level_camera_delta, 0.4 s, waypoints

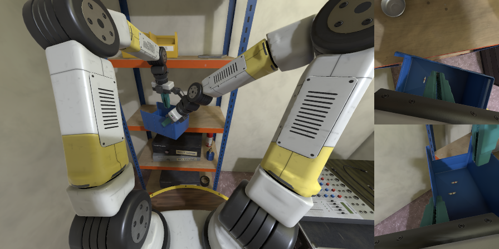R -113 330 549, -62 70 37, 48 -3 88, 3. L -116 287 679, 7 98 20, 89 3 -45, 6. Camera 476, 0 52 85, 100 0 0

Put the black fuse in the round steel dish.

R500499500501500500498 L469493585532494490499
